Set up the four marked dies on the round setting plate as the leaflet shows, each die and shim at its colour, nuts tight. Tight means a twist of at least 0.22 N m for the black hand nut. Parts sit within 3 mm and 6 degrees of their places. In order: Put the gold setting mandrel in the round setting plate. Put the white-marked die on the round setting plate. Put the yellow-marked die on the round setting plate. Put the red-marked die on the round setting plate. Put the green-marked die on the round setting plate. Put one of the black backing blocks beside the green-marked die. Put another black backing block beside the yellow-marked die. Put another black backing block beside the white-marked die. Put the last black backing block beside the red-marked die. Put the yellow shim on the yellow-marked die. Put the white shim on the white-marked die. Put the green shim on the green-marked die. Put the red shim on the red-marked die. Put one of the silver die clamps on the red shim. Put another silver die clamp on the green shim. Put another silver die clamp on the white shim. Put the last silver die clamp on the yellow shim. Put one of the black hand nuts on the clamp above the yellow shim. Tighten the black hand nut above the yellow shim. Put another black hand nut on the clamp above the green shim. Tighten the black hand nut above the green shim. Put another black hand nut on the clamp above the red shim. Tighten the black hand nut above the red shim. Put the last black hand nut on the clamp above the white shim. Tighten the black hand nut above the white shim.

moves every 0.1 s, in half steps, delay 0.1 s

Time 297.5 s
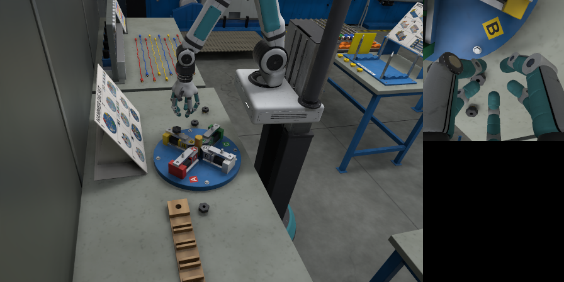C538 R485679531500600499442500581041t500472647i527491647m517522647r484523647l473491646e540531539

R518524585502426501500
R516524584502426501500
R517524582502426501500
R517524582503426499500
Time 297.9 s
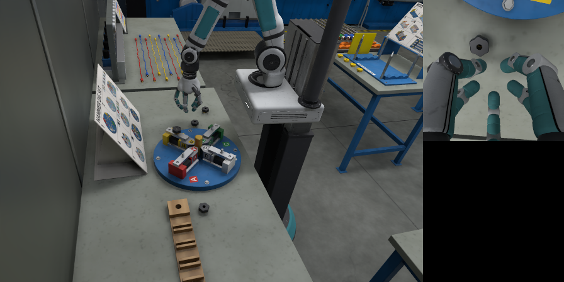C538 R488685549499600499408500538041t500472647i527491647m517522647r484523647l473491646e536533546

R516524584503428499500
R515522574500436500500
R511516556500452500500
R507508533502470501500
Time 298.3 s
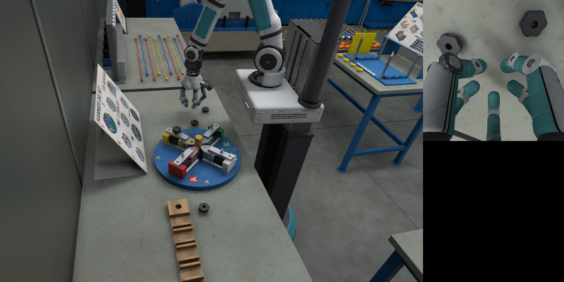C538 R491690565500600499401500489041t500472647i527491647m517522647r484523647l473491646e532535554

R504504514502486501500
hold
hold
hold
